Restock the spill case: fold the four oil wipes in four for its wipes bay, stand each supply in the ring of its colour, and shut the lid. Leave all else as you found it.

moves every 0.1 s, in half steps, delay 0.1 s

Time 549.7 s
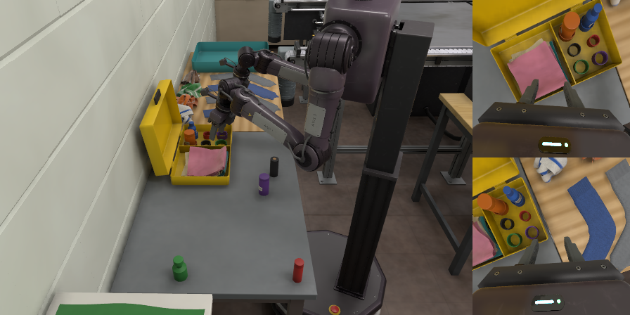C537 R496694613471595510535501594052e596666586 L481695550473595516552500585051e556667478

R529502522500506500500 L504500518
R520502513501504498500 L504502513500502500500
R511500505 L504500506500502500500
R504498502502502501500
R503498499
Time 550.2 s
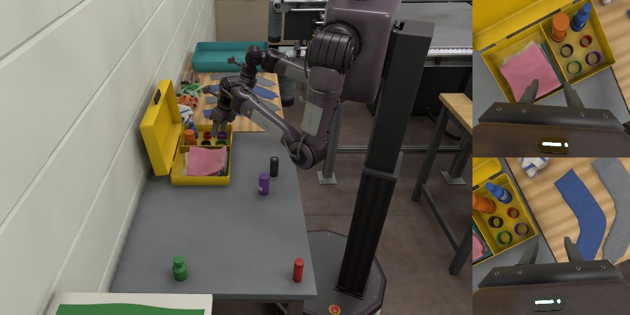C537 R503695618472595512540500592052e601666584 L482696555474595517555500583051e554667480

R503498499500500500500
R501500498
hold
hold
hold
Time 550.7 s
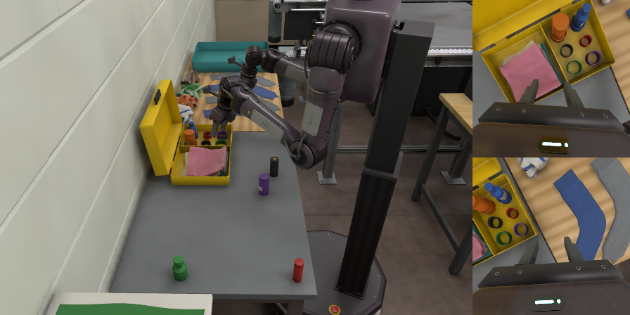C537 R503695618471595512540500592052e601666585 L482696555474595517555500583051e554667480

R502498496 L501498498
hold
R501498498 L501500498
L501500498
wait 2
B500500502
B500500507
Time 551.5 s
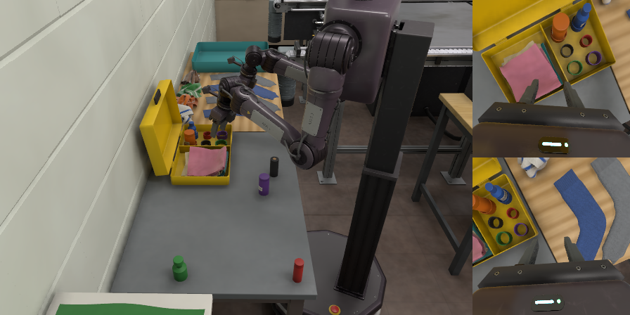C537 R503695618471595512540500592052e601666585 L482696555474595517555500583051e554667480

B500500515
B500500522
B500500530
B500500538
B500500544
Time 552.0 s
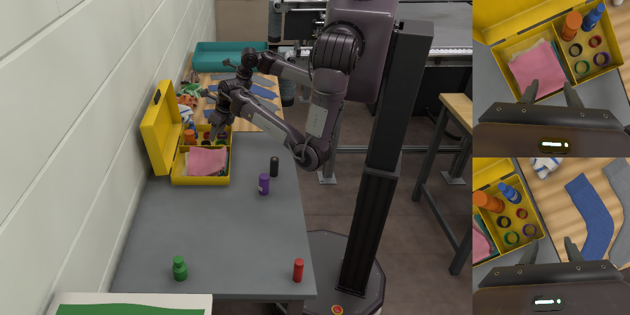C537 R497695611470595510534500594052e597666585 L480696547473595515550500587051e557667477

B500500550
B500500556
B500499562
B500499567
B500500571
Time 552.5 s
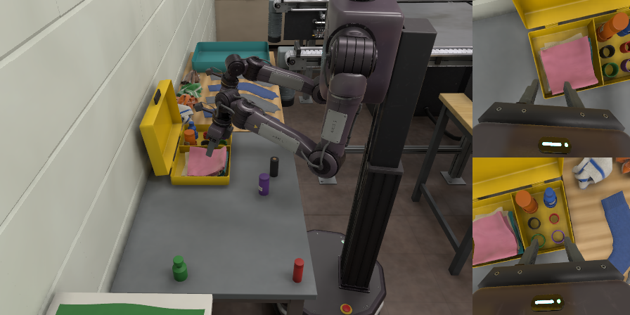C537 R481695588469595504514500599052e585666583 L478696522471595509531500595051e567667469

B500500574
B500500577
B501500580
L503498499 B501500581
B500499581
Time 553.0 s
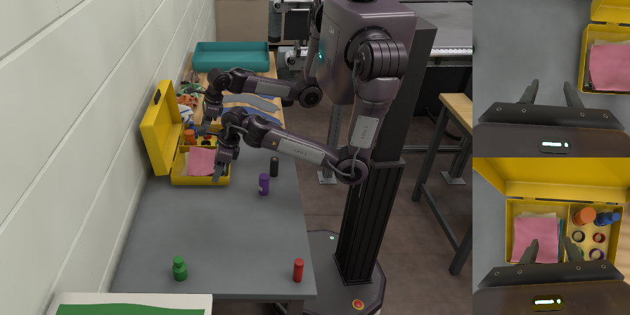C537 R467695551469595495485500599052e568666575 L483696486469595501503500600051e584667462

B500499581
B500500581
B500500578
B500500576
B500500574
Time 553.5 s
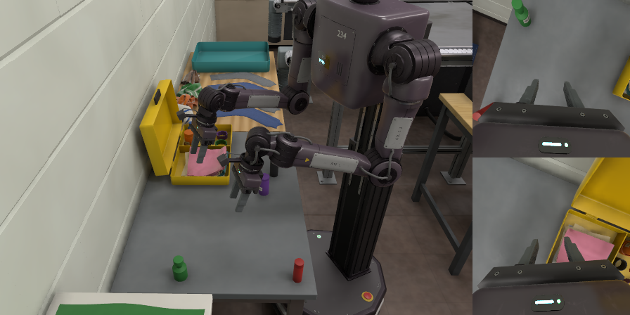C537 R465695512472595487458500591052e554666563 L498696455470595492474500597051e604667459

B500500570
B500500565
B500500560
B500499555
B500499549
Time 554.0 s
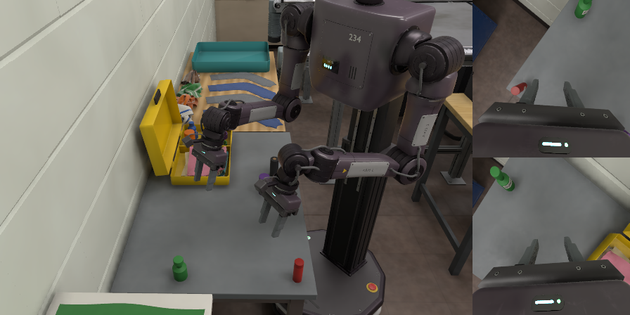C537 R474695473477595479434500575052e545666549 L523696427474595484448500585051e620667462

B500500542
B500500535
B500500528
B500500521
B500500513
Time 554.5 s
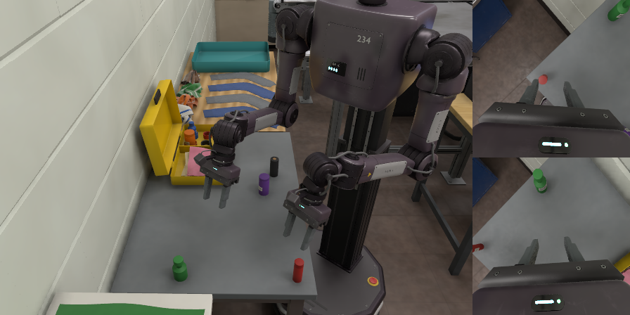C537 R483695454480595476423500564052e541666540 L538696417477595480435500576051e629667466

hold
hold
hold
hold
hold
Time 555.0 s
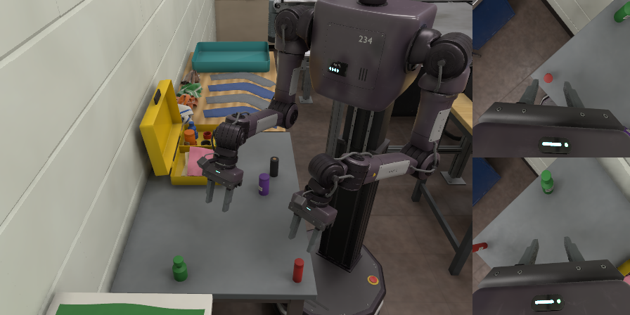C537 R484695451481595475421500562052e541666538 L540696415477595479433500574051e631667467

R494502490500500500497 L502502501
R484504478 L502504501500500500497
R476506468 L503506499
R471510460 L503508499
R467510459 L504510500
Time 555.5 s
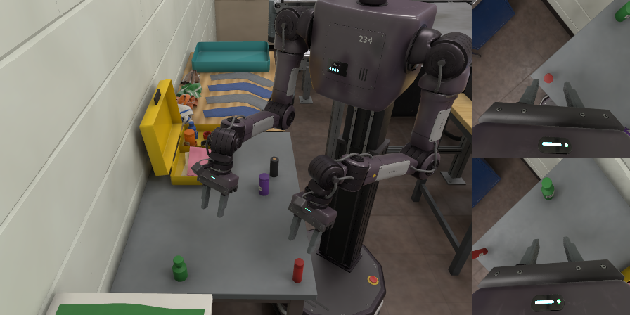C537 R480696446481595476421500562049e537666535 L541697415477595479433500574051e631667467

R465508458500502500500 L504510502
R467508459 L504508502
R470510458 L504508502500498500500
R470510458 L504508500
R467508459499502502497 L504508500
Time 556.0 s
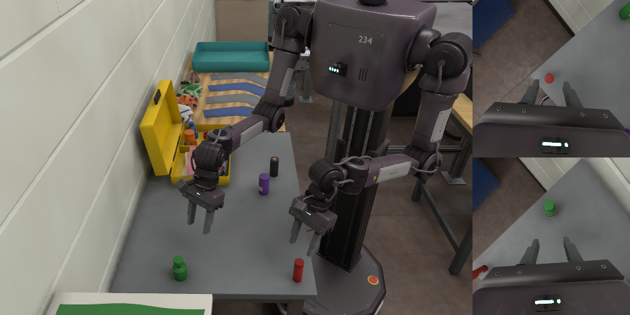C537 R472699435481595476422500563049e528661524 L541700415477595479433500574048e632667467

R467508459 L504510500
R469508459 L504510500
R472508463 L502508501
R476506468 L502506501500500500497
R483504476 L502504501
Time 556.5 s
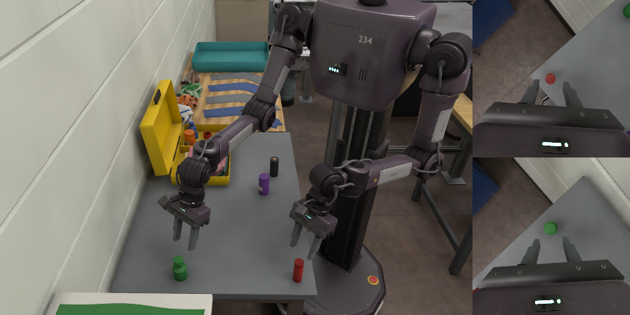C537 R462703422480595476423500563046e519654514 L542703414478595479433500574048e633667466

R489502486 L504502502
R496500494
R500498500
hold
hold
hold
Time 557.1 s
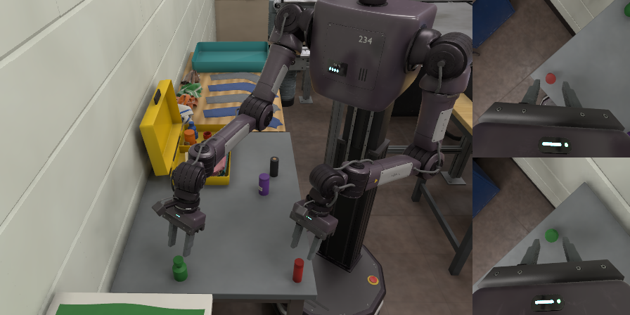C537 R459704419480595476423500563046e516650510 L542703414478595479433500574045e634667467

hold
R502504501 L500506500
R500510500 L498512499
R499516497 L499518497
R498520499 L499524497
R500522500 L497526496499498502500
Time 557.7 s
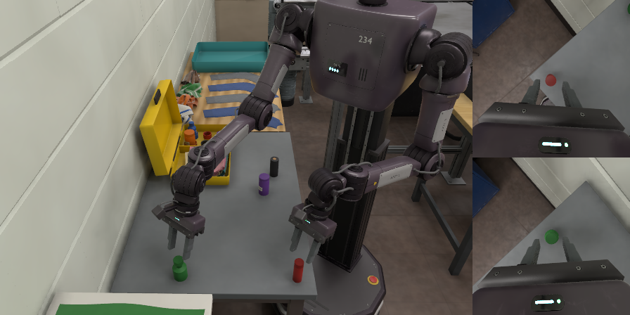C537 R459707418480595476423500563046e516649510 L541707414478595479433500574045e634667466

R498522499 L497524496499498502497
R499522497 L497526496
R501520498 L497524496
R500520500 L499522497
R500516500 L498518499
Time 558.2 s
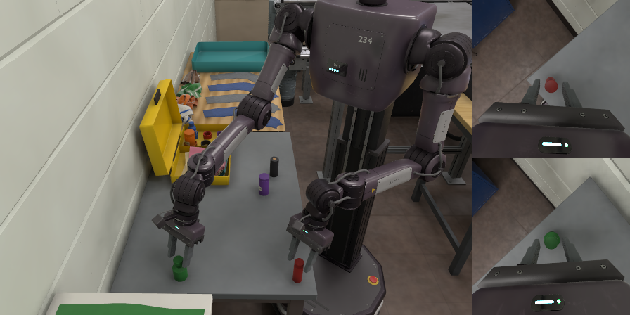C537 R458713417480595476423500563046e515648508 L540714412477595479432500573044e634667464

R501510498 L498514499
R500506500 L498508499
R502502501 L499504502
L501500503
hold
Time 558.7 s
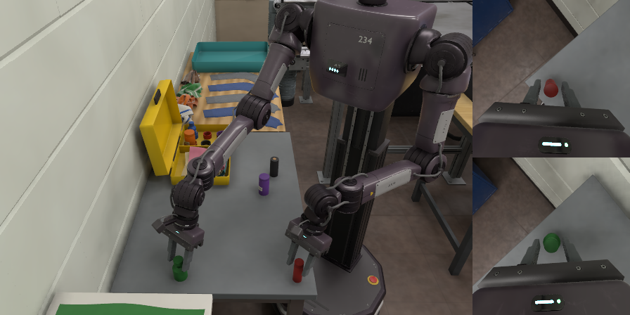C537 R458716417480595476423500563046e514647507 L539717412477595479432500573042e634666463

hold
R501498503501500498491 L502498501500500500493
hold
hold
hold
hold
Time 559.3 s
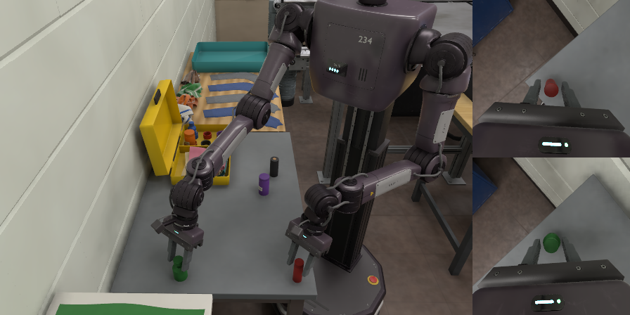C537 R457716417481595476423500563044e514646506 L540717412477595479432500573042e634666463

hold
R503498504499500502493 L501500503500500500494
hold
L502498501
hold
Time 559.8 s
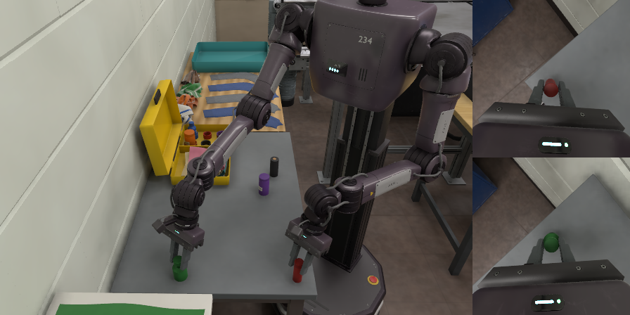C537 R458716417480595476423500563030e514647507 L539717412477595479432500573029e634666463

R502498501500500500493 L502498501500500500493
hold
hold
hold
R501498503500500500490 L502498501500500500490
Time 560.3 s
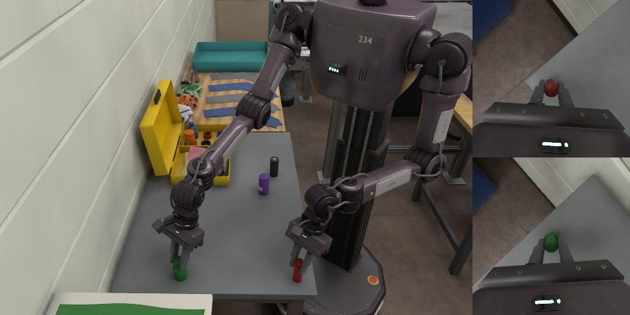C537 R458716417480595476423500563027e514646507 L540717412477595479432500573025e634666463

hold
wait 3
R504498502
hold
hold
hold
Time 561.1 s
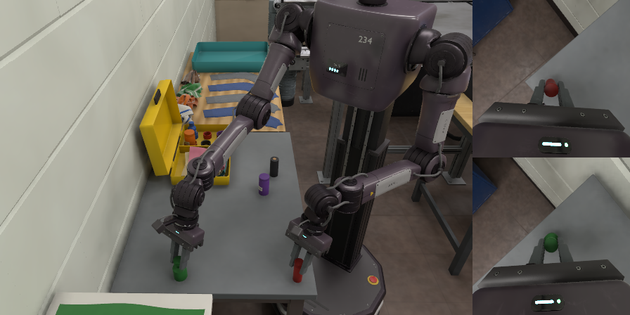C537 R458716417480595476423500563025e514646507 L540717412477595479432500573025e634666463

Re505496491
Re516498486
Re520498483
Re519496480
R502494501e514494480 L501496503
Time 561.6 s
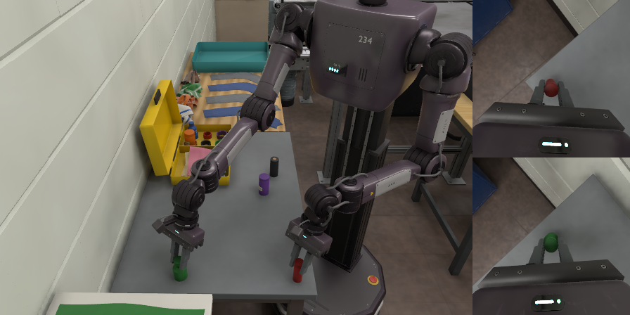C537 R458716417480595476423500563025e517647505 L540717412477595479432500573025e634666463

R501482503e508494488 L501484503
R501468503 L501470503
R503454504 L501456503
R505446507 L501448503
R510442516 L497444501
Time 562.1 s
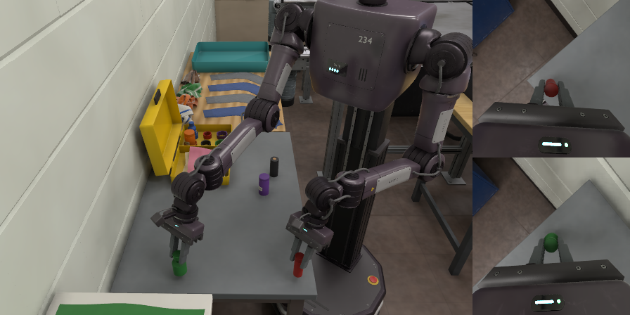C537 R458709417480595476423500563025e521648504 L540710412477595479432500573025e633667464

R518446527 L493444501
R524450537 L490448502
R527456543 L488456501
R529466544 L488466501
R530476542500496500500 L488476501
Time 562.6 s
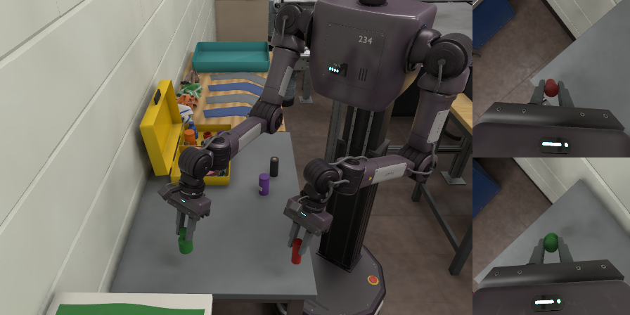C537 R464695426480595476423500563025e524655512 L537697412477595479432500573025e628666464

R530484542500492500500 L488484501
R529490544501490498500 L488488501
R531492545501490498500 L489490503499498502500
R532492543500488500500 L487490503
R534492544500488500500 L488492501
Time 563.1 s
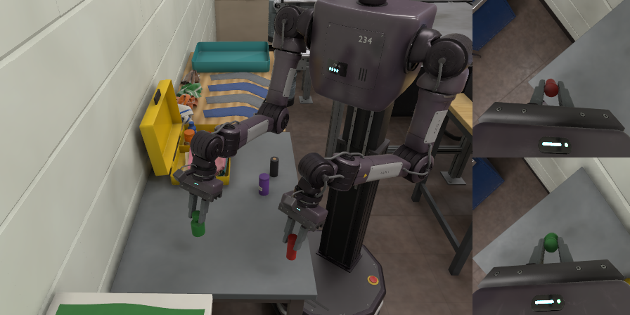C537 R472692437483595474418500557025e531661522 L533693412477595479431500573025e624666463

R534492547500488500500 L487492503
R535492550500488500500 L487492503500498500500
R537494550500488500500 L486494502
R536496552500488500500 L486496502
R536496552500490500500 L486496502
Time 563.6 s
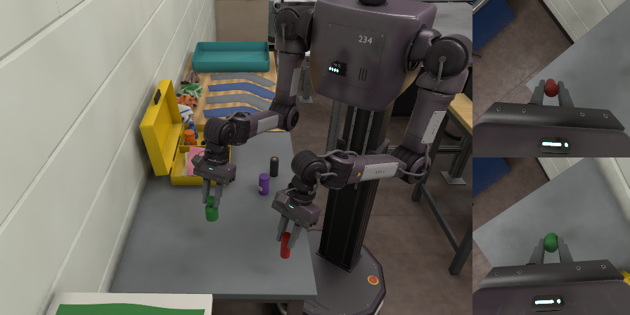C537 R481690450486595472411500547025e541666533 L529692412477595478431500572025e621665460

R536496548500490500500e532506534 L488494501500498500500
R532498543501490498500e527504530 L490496502
R525498535e523500521 L491498500
R518498523500496500500 L493498501
R510498512
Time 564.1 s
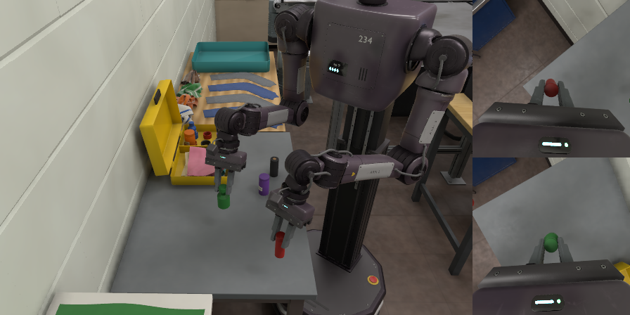C537 R489690461489595471408501540025e551667542 L526691412478595478430500571025e618664458

hold
hold
hold
B500500498
B500500493
B500500485
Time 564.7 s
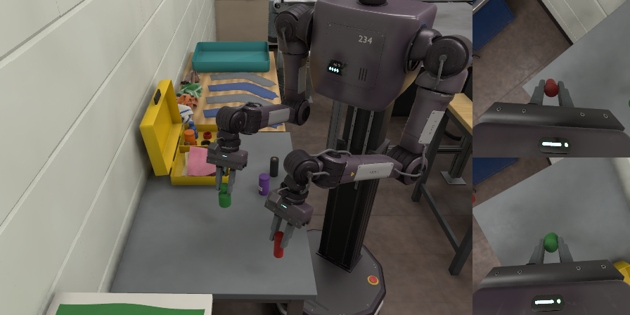C537 R490690463489595471408501539025e552667543 L525691413478595478430500572025e618664458

B500500477
B500500469
B500500462
B500500455
B500500449
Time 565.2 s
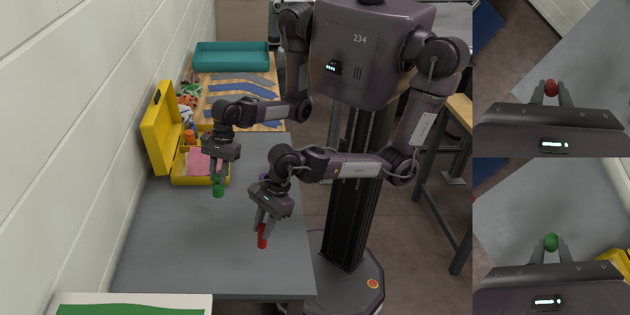C537 R484690476485595473413501549025e555667548 L513691422475595481439500579025e611664457

B500500443
B500500438
B500500432
B500500428
B500500425
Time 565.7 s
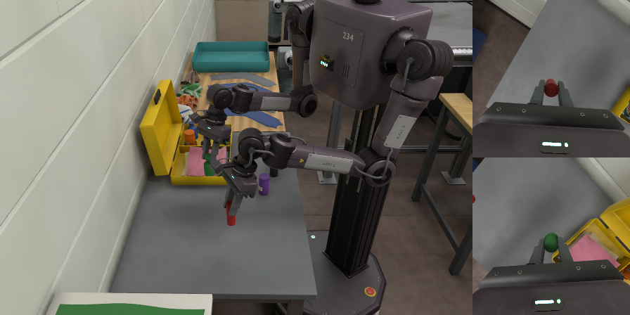C537 R476690505479595477427501568025e562667558 L491691446472595487459500591025e596664456

B500500423
B500500420
B500500419
B500499418
B500499419
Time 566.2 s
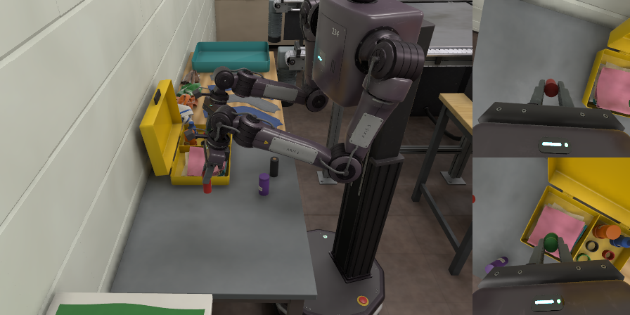C537 R476690544473595484451501587025e574667568 L473691483469595497489500599025e576664461

B499500420
B499500422
B500500425
B500500428
B500500431
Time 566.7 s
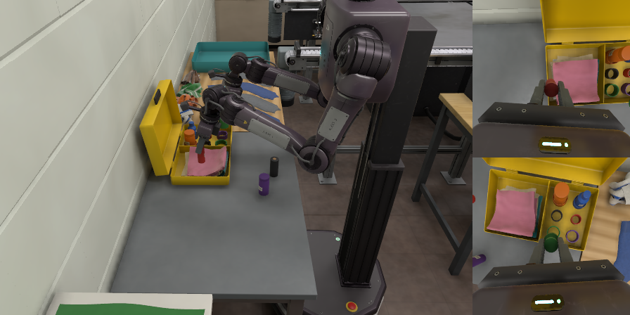C537 R488690581470595493479501598025e589667575 L467691523469595506519500598025e559664472

B500500436
B500500442
B500500448
B500500455
B500500461
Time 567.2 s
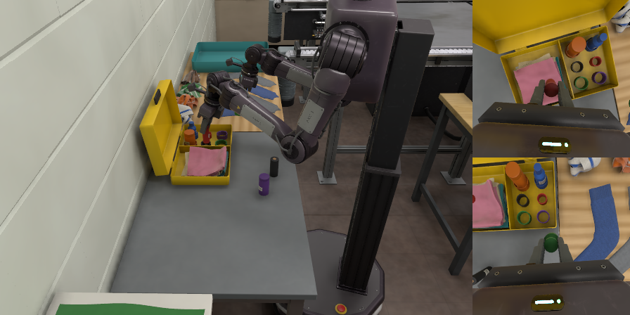C537 R504690605469595500502501600025e601667576 L471691554472595513541500591025e548664483

B500500468
B500500476
B500500484
B500500491
hold
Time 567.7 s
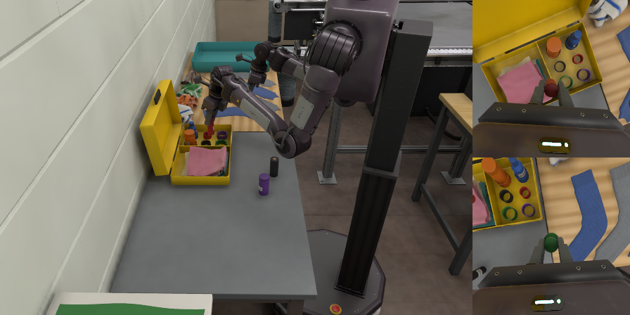C537 R513690614469595503512501599025e607667576 L474691566473595515550500587025e544664490

hold
hold
hold
hold
L500498513
L499498529500498500500
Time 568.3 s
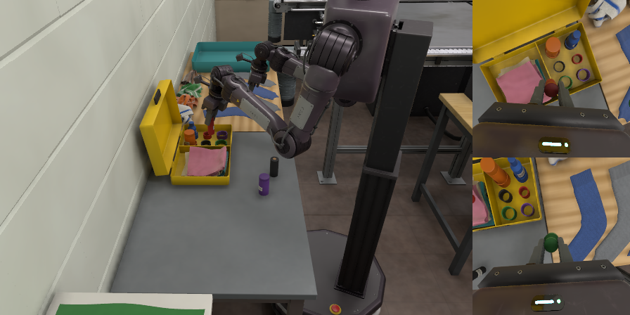C537 R513690614469595503512501599025e608667576 L474691566473595515550500587025e544664490

L498500544
L497502550500498500500
L494502551502496501500
L495502549502496501500
L495504545
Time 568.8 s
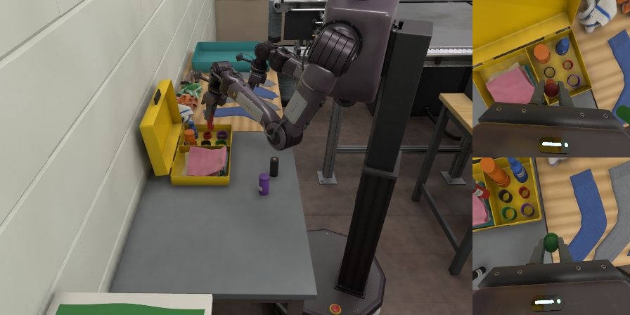C537 R513690614469595503512501599025e608667576 L473692578473595515548500588025e537661497

L492506541500498500500
L492508538500496500500
L491510536
L492512534502498501500
L489518530
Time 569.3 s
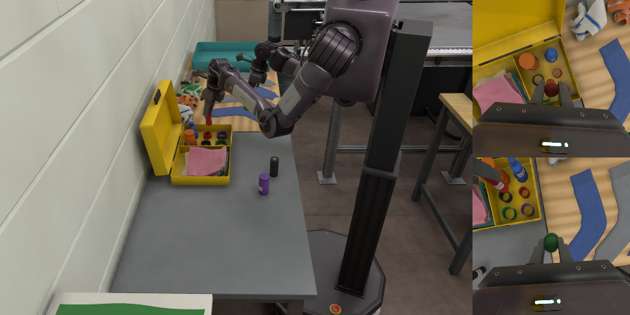C537 R513690614469595503512501599025e608667576 L470695590473595513545500589025e532656506

L489528526
L487536520
L492538512
L499532502
L502524496
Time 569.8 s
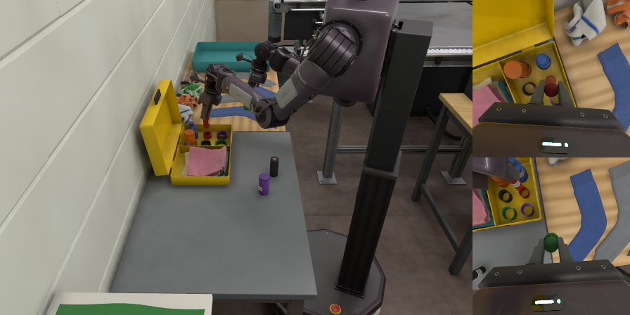C537 R513690614469595503512501599025e608667576 L467702597472595514545500589025e530651512

L502516496
L502508496
hold
hold
hold
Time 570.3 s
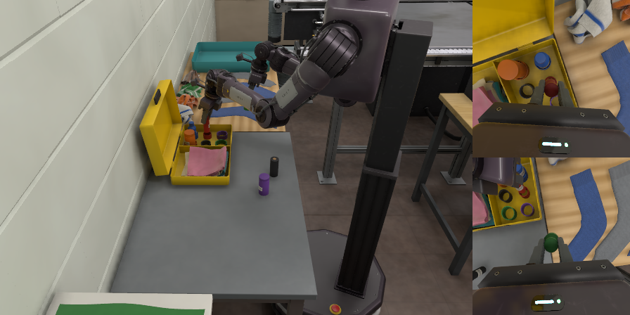C537 R513690614469595503512501599025e608667576 L467708597472595514545500589025e530651512

hold
L504502497
L504506497500498500500
L503508499
L501506498500500500500
L501508498
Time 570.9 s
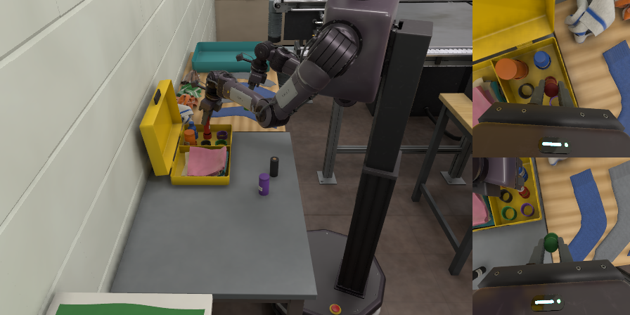C537 R513690614469595503512501599025e608667576 L467710597472595514544500590025e530651512

L502510496
L502508496
L502508496
L501510498
L503510499
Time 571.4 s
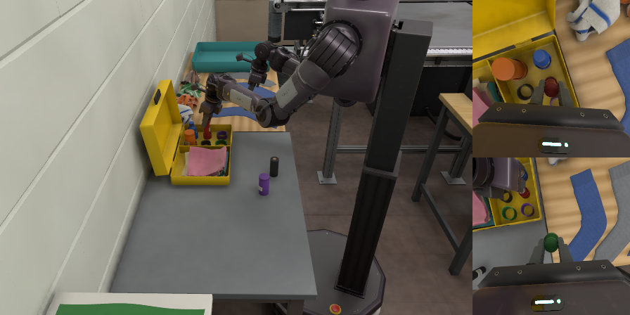C537 R513690614469595503512501599025e608667576 L467713597472595513544500590025e530651512

L503508499
L502508496
L502508496
L502506496
L501504498
